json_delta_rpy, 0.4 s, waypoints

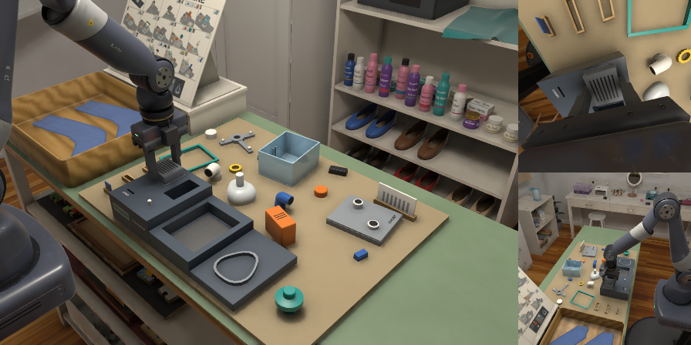R 451 16 103, 0 0 -100, 100 -2 0, 51. Base. Camera -80 -790 716, 59 58 -56, 69 -72 -2

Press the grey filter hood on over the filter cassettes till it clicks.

{"arm": {"position": {"x": 0.8, "y": 0.4, "z": 1.5}, "rotation": {"roll": 0.0, "pitch": 0.2, "yaw": -0.7}, "grip": 0.60}, "base": {"forward": -0.3, "left": 0.3, "turn_left": 0.0}}
